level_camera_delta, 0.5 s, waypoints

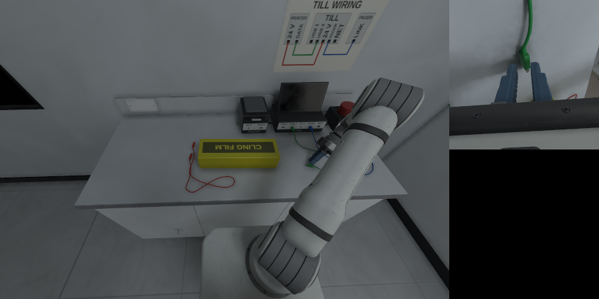R 418 646 470, -52 81 -28, -24 -45 -86, 17. Base. Head -1 50. Camera 1467, 0 77 64, 100 0 0

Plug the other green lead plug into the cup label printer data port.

R499509495500500500500 B500500500
